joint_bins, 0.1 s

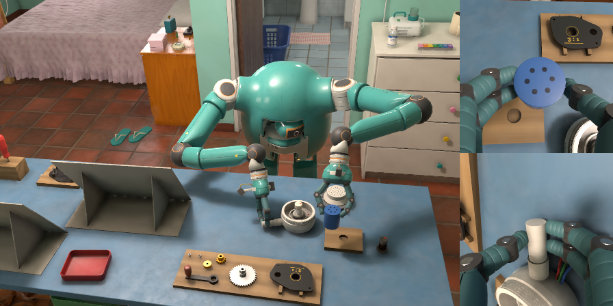R joints 87 45 -52 114 42 -86 -120, 577 -35 28, 57 19 -80, -76 -24 -61, 15, tips 0 -16 144, 12 16 145, -12 17 145. L joints 119 75 -80 112 -118 64 -23, 644 180 150, 69 -9 -72, -12 -99 1, 43, tips 0 33 145, 12 -26 146, -12 -26 146. Torso joints 361. Base. Camera 1775 84 1155, -81 -15 -57, -14 99 -6

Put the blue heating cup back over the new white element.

128 128 128 128 128 128 128 1 128 128 128 128 128 128 128 128 128 133 128 133 138 134 136 132 56 128 129 128 128 127 128 128 127 128 128 128 128 128
